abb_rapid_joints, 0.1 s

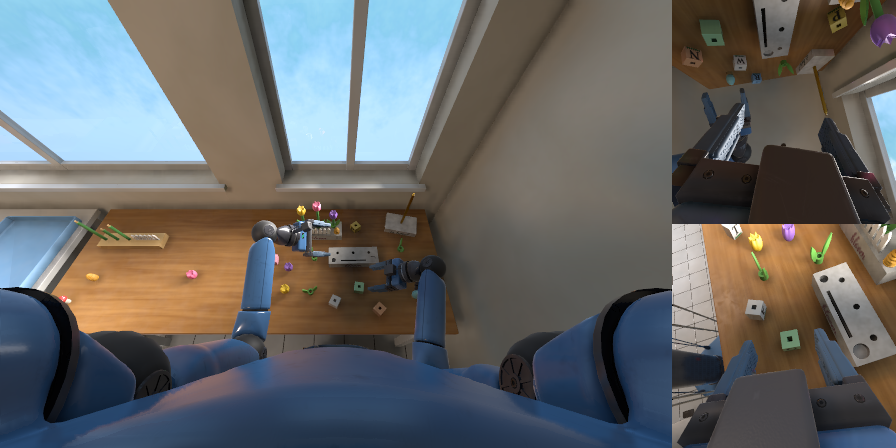R joints 15 -9 101 45 -96 -93, 394 -137 934, 11 70 -71, 99 -15 0, 72. L joints 0 3 101 53 -85 84, 501 37 1032, 22 -79 -56, 93 1 36, 94. Torso joints 816. Base. Head 0 56. Camera 101 1 1730, 56 0 -83, 0 -100 0
T_ROB_R: MoveAbsJ [15.0,-8.7,100.9,45.0,-95.9,-92.7], vmax, fine, tool0;
T_ROB_R: g_MoveTo 72.4;
T_ROB_L: MoveAbsJ [-0.3,2.6,100.9,52.8,-85.0,84.5], vmax, fine, tool0;
T_ROB_L: g_MoveTo 94.0;
Set_torso [816.3];
Set_base [0.0,0.0,0.0];
Set_head [0.1,56.2];

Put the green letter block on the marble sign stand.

T_ROB_R: MoveAbsJ [15.2,-8.6,101.0,45.1,-96.3,-92.6], vmax, fine, tool0;
T_ROB_L: MoveAbsJ [-0.5,2.8,101.1,52.6,-85.0,84.8], vmax, fine, tool0;
Set_torso [811.0];
Set_base [-0.2,0.5,0.0];
